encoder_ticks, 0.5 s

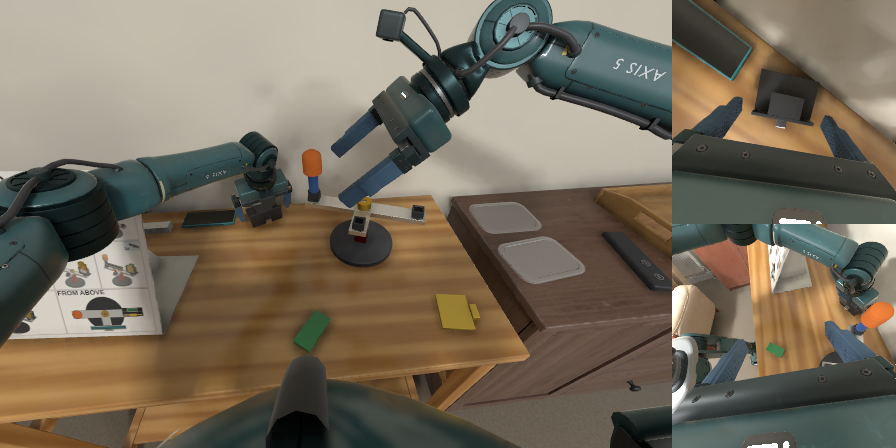R joints 103 50 -84 111 -54 59 -31, 412 -50 305, 1 74 -67, 100 -1 1, 108. L joints 85 11 -100 50 -105 70 68, 660 126 44, 31 14 -94, 40 -92 -1, 110. Torso joints 354. Base. Head -6 43. Camera 112 -8 488, 73 -7 -68, -10 -100 0
3215,2622,1096,3313,1434,2722,1694,108,3017,2173,905,2621,851,2847,2823,110,354,0,0,2048,1984,2537

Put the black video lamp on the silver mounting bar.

3215,2622,1096,3313,1434,2722,1694,108,2978,2141,903,2539,846,2805,2786,100,354,0,0,2048,1985,2537
